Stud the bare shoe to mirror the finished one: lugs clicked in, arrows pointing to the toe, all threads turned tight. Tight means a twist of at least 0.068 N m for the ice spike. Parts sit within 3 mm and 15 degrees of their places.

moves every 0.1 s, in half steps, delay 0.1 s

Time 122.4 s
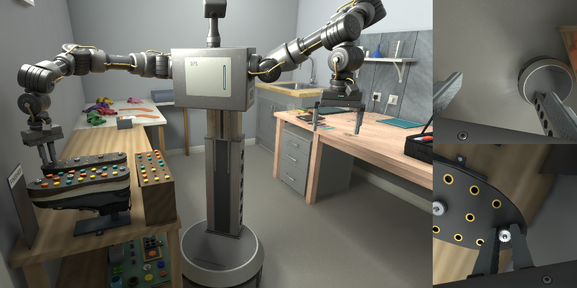C520 R349595465500600500437500422016e361509522 L592564449500600500406500533110e625473496

R500500500500618500500e500500500
R500500500500616500500e499498502
R500500500499616497500e499496502
R500500500498618499500e499496502
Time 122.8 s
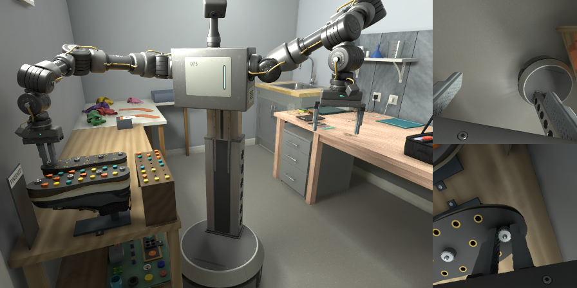C520 R349595465500600500400500493016e361510522 L592564449500600500406500533110e625473496

R500500500500618500500
R500500500500618500500e500500500
R500500500500616500500
R500500500500596500500
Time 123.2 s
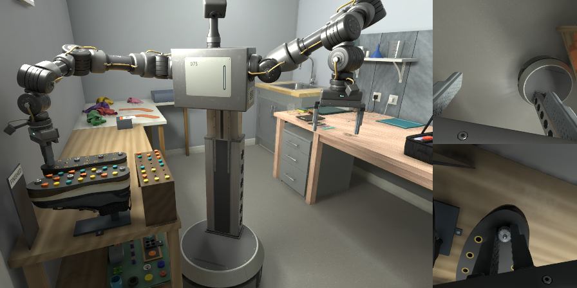C520 R349596465500600500427500568016e361510522 L592564449500600500406500533110e625473496

R500500500500572500500
R500500500500538500500
hold
hold
